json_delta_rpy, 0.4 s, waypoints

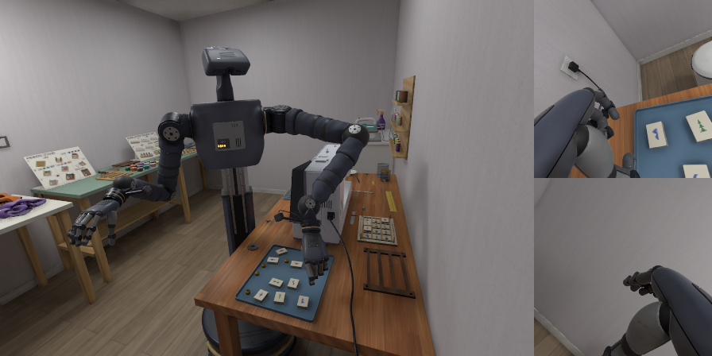R 449 -410 267, 52 -11 -85, 83 -17 53, 96, tips 15 -12 123, 21 106 124, 4 106 125, -13 107 122, -28 104 102. L 527 208 97, -1 -2 -100, -99 13 0, 32, tips 16 -14 108, 16 -80 109, 6 -43 74, -10 -40 66, -21 -39 60. Base. Camera 1184 30 644, -95 10 -30, 13 99 -7

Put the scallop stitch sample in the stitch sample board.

{"right": {"position": {"x": -0.1, "y": 0.2, "z": 0.1}, "thumb": {"thumb_x": -0.1, "thumb_y": 0.1, "thumb_z": 0.0}, "index": {"index_x": 0.0, "index_y": -0.1, "index_z": 0.0}, "middle": {"middle_x": 0.0, "middle_y": -0.1, "middle_z": 0.0}, "ring": {"ring_x": 0.0, "ring_y": -0.1, "ring_z": 0.0}, "little": {"little_x": 0.0, "little_y": -0.1, "little_z": 0.1}}, "left": {"position": {"x": 11.5, "y": -26.9, "z": -57.5}, "rotation": {"roll": 1.3, "pitch": -0.2, "yaw": -17.1}, "grip": 0.34, "thumb": {"thumb_x": -0.1, "thumb_y": 0.2, "thumb_z": 0.0}, "index": {"index_x": -0.2, "index_y": 0.8, "index_z": -0.5}, "middle": {"middle_x": 0.0, "middle_y": -0.5, "middle_z": -0.5}, "ring": {"ring_x": 0.0, "ring_y": 0.0, "ring_z": -0.1}, "little": {"little_x": 0.2, "little_y": 0.0, "little_z": 0.0}}}
